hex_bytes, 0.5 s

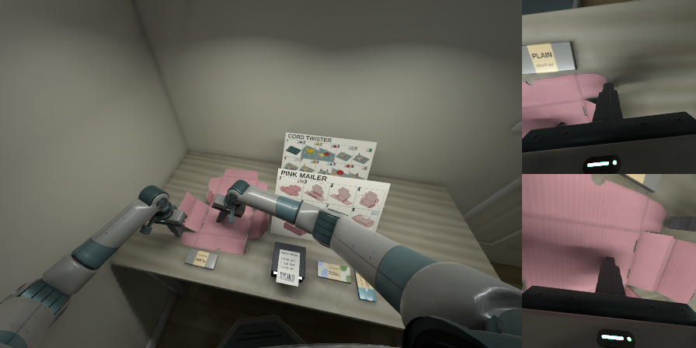R -194 792 451, -44 89 7, -89 -45 12, 0. L -353 774 372, 0 100 0, -99 0 15, 0. Base. Camera 808, 0 73 68, 100 0 0

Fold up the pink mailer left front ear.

800800800800800800FFF80481A8A7800800800FFF800800800
